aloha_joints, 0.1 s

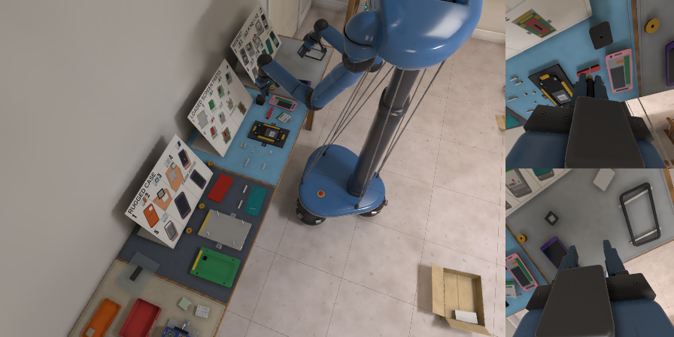R joints 20 -15 122 0 -86 -1, 399 -331 145, 34 -13 -93, -33 -95 1, 50. L joints -24 18 84 0 -102 -9, 504 30 127, -1 0 -100, -54 -84 0, 16. Torso joints 791. Base. Camera 32 1256 1518, 22 -47 -85, -93 -37 -4
[-0.412, 0.313, 1.466, -0.002, -1.788, -0.163, 0.17, 0.344, -0.257, 2.125, -0.004, -1.496, -0.015, 0.53, 0.791, 0.000, 0.000, 0.000]

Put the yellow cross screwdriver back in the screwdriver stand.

[-0.435, 0.412, 1.313, 0.003, -1.725, 0.188, 0.00, 0.344, -0.258, 2.126, -0.004, -1.496, -0.015, 0.53, 0.791, 0.000, 0.000, 0.000]
